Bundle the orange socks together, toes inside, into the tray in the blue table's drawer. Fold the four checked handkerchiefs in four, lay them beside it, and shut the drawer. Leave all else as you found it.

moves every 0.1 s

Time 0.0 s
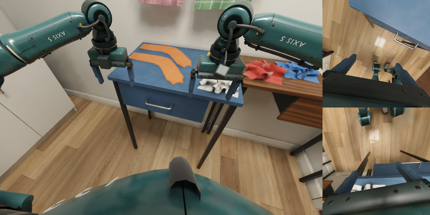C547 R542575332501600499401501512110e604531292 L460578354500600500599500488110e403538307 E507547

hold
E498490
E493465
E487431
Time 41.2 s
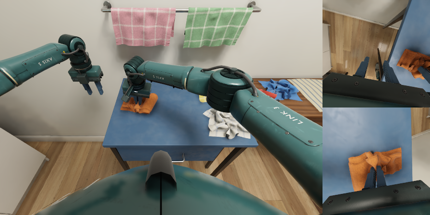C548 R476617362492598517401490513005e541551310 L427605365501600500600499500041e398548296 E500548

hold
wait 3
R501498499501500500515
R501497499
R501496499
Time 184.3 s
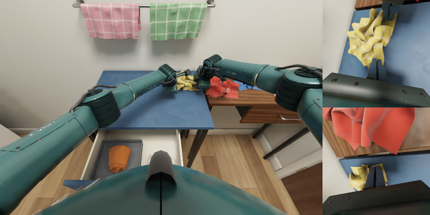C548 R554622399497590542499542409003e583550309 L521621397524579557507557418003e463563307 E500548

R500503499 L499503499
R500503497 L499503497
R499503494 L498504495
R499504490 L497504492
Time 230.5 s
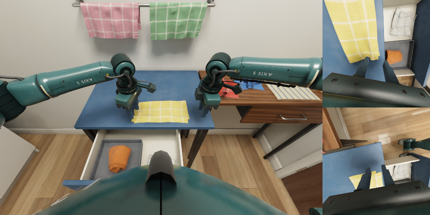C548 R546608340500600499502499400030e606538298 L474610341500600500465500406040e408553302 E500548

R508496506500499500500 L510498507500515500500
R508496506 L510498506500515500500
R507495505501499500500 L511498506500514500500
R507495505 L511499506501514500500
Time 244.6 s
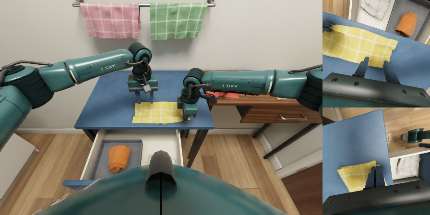C548 R530622342500600501500501400002e592547306 L485607354500600500400500495043e424549310 E500548

hold
hold
hold
R501502499
hold
hold
R500503500
hold
hold
hold
hold
R501502500
hold
hold
hold
hold
R500503500
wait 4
R501502499
hold
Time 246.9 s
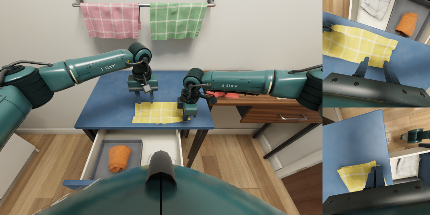C548 R530622342500600500500500400002e592547306 L485607354500600500400500495043e424549310 E500548

hold
R500503500
hold
hold
hold
R501502500
hold
hold
hold
hold
R500503500
hold
hold
hold
R501502500
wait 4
R500503500
hold
hold
hold
R501502499
hold
hold
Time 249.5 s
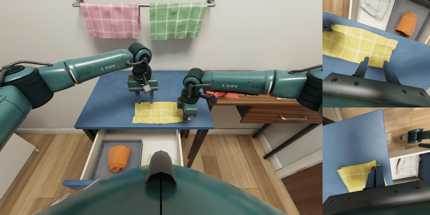C548 R530622342500600501501501400002e592547306 L485607354500600500400500495043e424549310 E500548

hold
R500499501
R501497501
R501492502
R501487503
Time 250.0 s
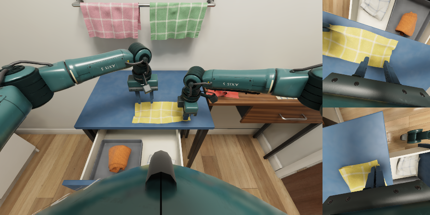C548 R530620343500600500500500400002e592546306 L485607354500600500400500495043e424549310 E500548

R500484506499501500500
R500484507
R500483509
R500484510
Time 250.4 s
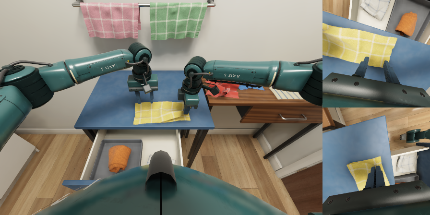C548 R530613346500600499499499400002e592543306 L485607354500600500400500495043e424549310 E500548

R500484513
R500486514
R500487516
R500487517
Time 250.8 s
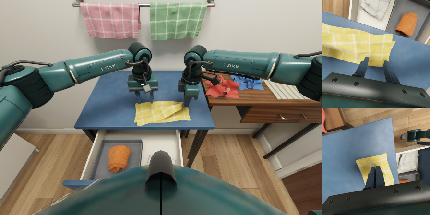C548 R530607352500600499500499400002e590541307 L485607354500600500400500495043e424549310 E500548

R500489517
R500491517501500499500
R499492518
R499493518502500500500
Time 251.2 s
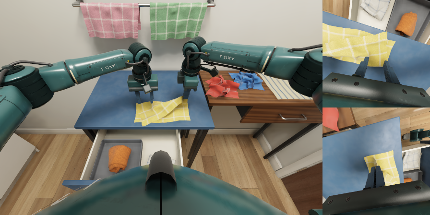C548 R530603360500600500500500400002e585539309 L485607354500600500400500495043e424549310 E500548

R499494519503500500500
R500495519503500500500
R499496518503500500500
R499497515504500500500
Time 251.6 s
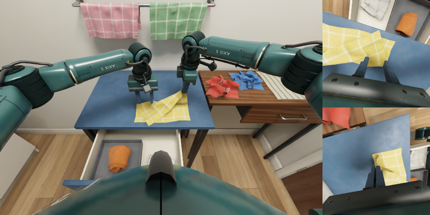C548 R530602367500600504500504400002e581538310 L485607354500600500400500495043e424549310 E500548

R499498511
R499499507502500500500
R499500504
hold
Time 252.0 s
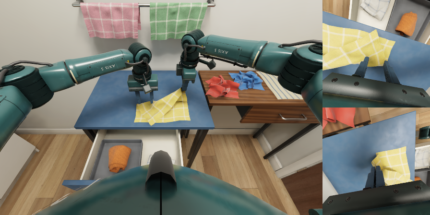C548 R529601370500600507500507400002e579538311 L485607354500600500400500495043e424549310 E500548

hold
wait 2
L500500499500502500494
L500500497500505500500
L500501495500509500500
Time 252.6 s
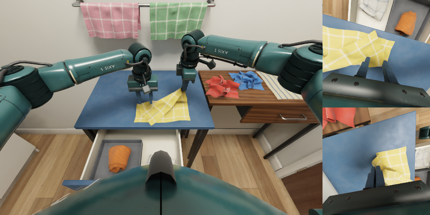C548 R529601370500600507500507400002e579538311 L484607353500600500400500500037e424549310 E500548

L501501494500513500500
L502502492500516500500
L502502491500519501500
L502503490500520501500
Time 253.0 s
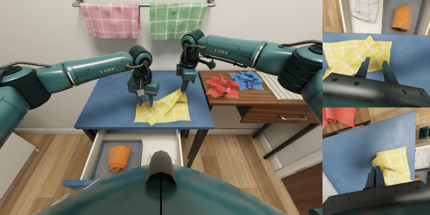C548 R529601370500600507500507400002e579538311 L485608350499600500403499524037e423549309 E500548

L503504491500520500500
L503505490500520500500
L503505490500520500500
L503506491500519500500
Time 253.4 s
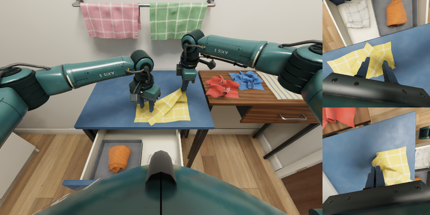C548 R529601370500600507500507400002e579538311 L487610346500600500414499551037e422550309 E500548

L503509491500519500500
L504512491500519500500
L505514491499519500500
L505514492499517500500
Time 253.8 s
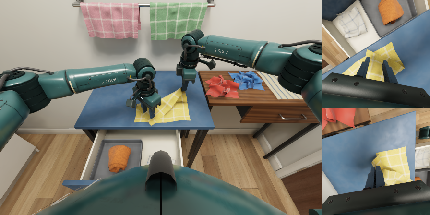C548 R530601370500600507500507400002e579538311 L488615342499600500431500573037e422552309 E500548

L504513494500515500500
L503510496500511500500
L502507497500507500500
hold
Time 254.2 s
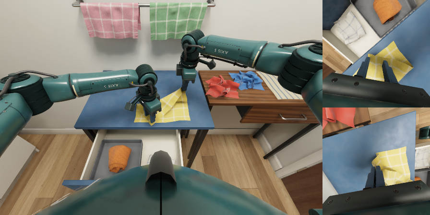C548 R529601370500600507500507400002e579538311 L489619340499600500442500582037e423554308 E500548

L500501499500501500500
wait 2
L500501500
L500503500500499500500
L500506500500498499500
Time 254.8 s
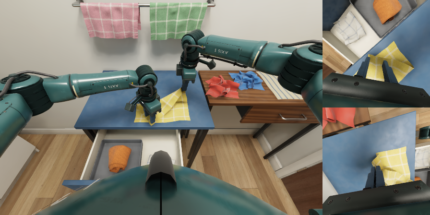C548 R529601370500600507500507400002e579538311 L489620340499600500442500582037e423554308 E500548

L500507501500498499500
L500506501500498500500
L500504500
L500502499500499500500
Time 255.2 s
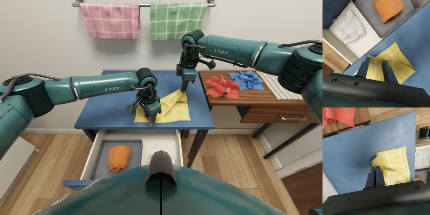C548 R529601370500600507500507400002e579538311 L489622340500600500440500580037e423555308 E500548

L500501500
hold
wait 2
L500501500
L500502500
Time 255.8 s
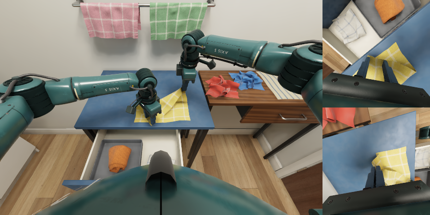C548 R529601370500600507500507400002e579538311 L489622340500600500440500580037e423555308 E500548

L500503500
hold
L500502500
L500503500
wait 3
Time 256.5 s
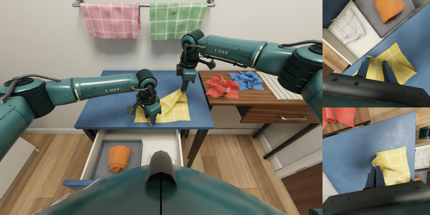C548 R529601370500600507500507400002e579538311 L489623341500600500440500580037e423556308 E500548

L500503500500500500490
L500502500500500500490
L500502499500500500490
L500502499500500500490
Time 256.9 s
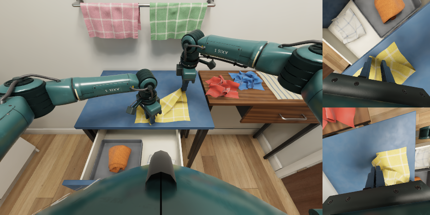C548 R529601370500600507500507400002e579538311 L489623340500600500440500580026e423556308 E500548

L500503500500500500490
L500503500500500500491
L499502500500500500492
hold
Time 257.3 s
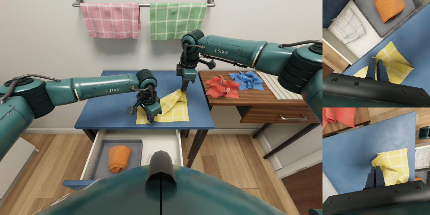C548 R529601370500600507500507400002e579538311 L490623340500600501440500580007e423556308 E500548

L499503500500500500495
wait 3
L499502500
hold
hold
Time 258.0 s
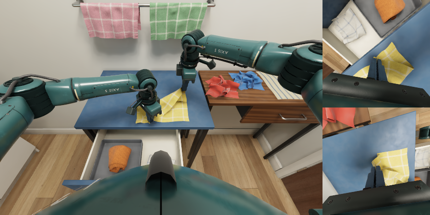C548 R529601370500600507500507400002e579538311 L490623340500600501440500580002e423556308 E500548

L499503500
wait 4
L499499501
L498497502
L498493503499501500500
L498489503499502500500
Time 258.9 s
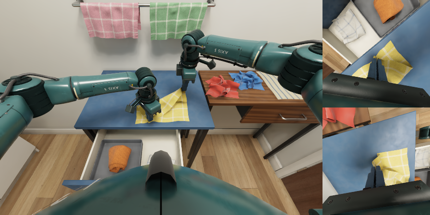C548 R529601370500600507500507400002e579538311 L489621341500600500441500580002e422555308 E500548

L498486504
L498486504500501501500
L499489503500501501500
L500493502
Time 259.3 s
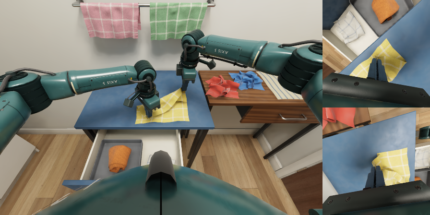C548 R529601370500600507500507400002e579538311 L488616342499600500442500581002e422552309 E500548

L500497501500501500500
hold
hold
hold
L498498501500502500500
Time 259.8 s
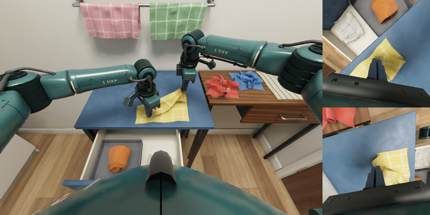C548 R529601370500600507500507400002e579538311 L488616343499600500443500582002e422552309 E500548

L497495503500504500500
R500499500 L495491506501506499500
L493489508501508499500
R501498501501499500500 L491486511502511500500
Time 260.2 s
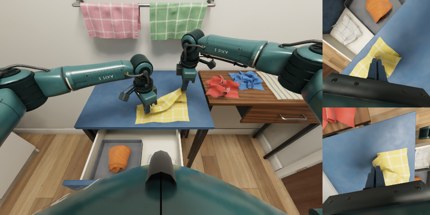C548 R530601370500600507500507400002e580538311 L486612345500600501451499587002e421550308 E500548

R501498501 L490485513502512500500
R501498501501500500500 L490485515502512500500
R501498501 L489486516503512500500
R501498502501500500500 L490487516503512501500
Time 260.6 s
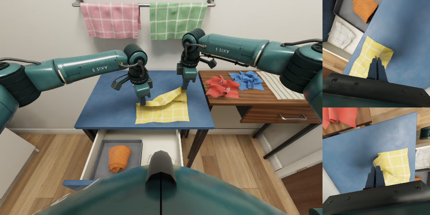C548 R530600370500600508500508400002e580538311 L481606352501600505467496594002e419546308 E500548

R502498503502500500500 L490487517504512501500
R502498503502500500500 L490488518504512501500
R502498503502500500500 L490489520504511501500
R501498503503500501500 L491490521504510501500
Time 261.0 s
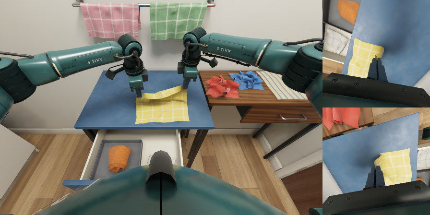C548 R531599371500599511500511401002e581537311 L477601359500600510484490598002e418543308 E500548

R501498504503500501500 L492492521504510501500
R501498505502500500500 L494495521504508501500
R500498507502500500500 L496498522503506501500
R500498508502500500500 L497500522502505501500
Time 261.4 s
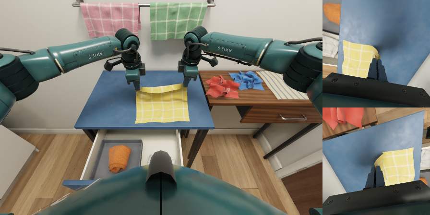C548 R531598374500599514500514401002e581537310 L475599368500599514495486599002e420542309 E500548

R500498509502500500500 L498500523502505501500
R500498509502500500500 L498500521502504501500
R499499509502500500500 L499500518502502500500
R500500507 L499500513502501500500
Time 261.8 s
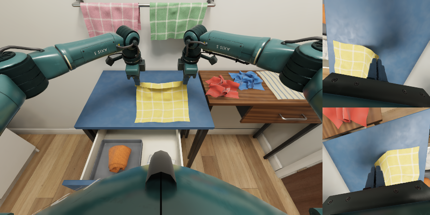C548 R531598378500599517500517401002e579537311 L474599377500599517499483599002e425542311 E500548

R500500505 L500500509
hold
L500500501
hold
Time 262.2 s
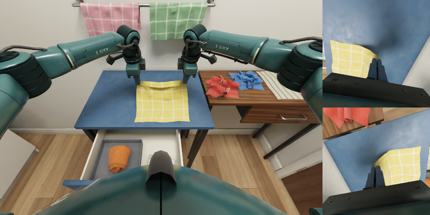C548 R531598378500599517500517401002e578537311 L474599378500598518500482598002e426542311 E500548

hold
hold
R501503499 L501503499499500500500
R501506498499500500500 L501506497498500500500
R502510496497500500500 L501510495497501500500
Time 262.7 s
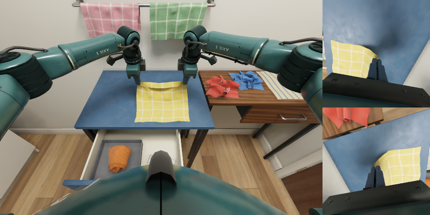C548 R531599378500599517500517401002e579538311 L474600378500599516500484599002e427543311 E500548

R502511493496500500500 L500510492496501500500
R502509488495500500500 L500508487494500500500
R502505484494500500500 L500505483494500500500
R502503480494500500500 L500504480493500500500
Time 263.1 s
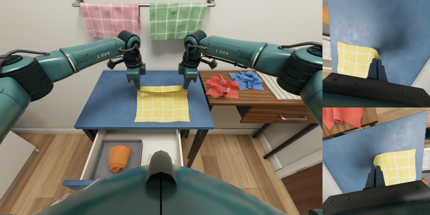C548 R532602373500600510500510400002e580539311 L474603373500600509500491600002e426544311 E500548

R502503478493500499500 L500503478493500500500
R502504478493500500500 L500504478493500500500
R502506479492500500500 L500506479492500500500
R501508480492500500500 L500508480492500500500
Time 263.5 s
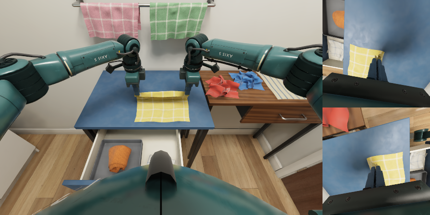C548 R533604365500600500500500400002e583540310 L474605364500600499500501600002e423545310 E500548

R501511481492500500500 L501510481493500500500
R501512482493500500500 L501512482494500500500
R501513484495500500500 L501513484494500500500
R500514485496500500500 L500514486495500500500
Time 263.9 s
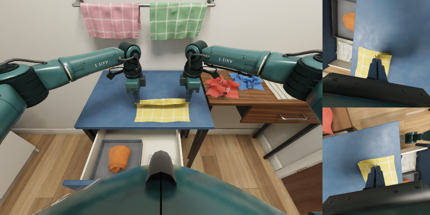C548 R533609357500600490500490400002e585543309 L475610356500599490500510599002e422548309 E500548

R500515486497500500500 L499515487497500500500
R500514489498500500500 L500514489498500500500
R500513491498500500500 L500512491
R500511494 L500510494499500500500
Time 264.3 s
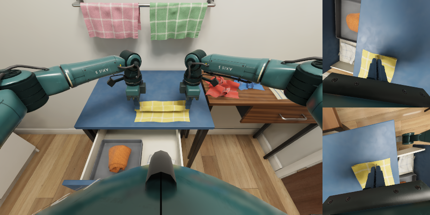C548 R533615352500599487500487401002e586546308 L475616352500599486500514599002e421551308 E500548

R500508496 L500507496
L500503499
R500501499 L500501500
hold
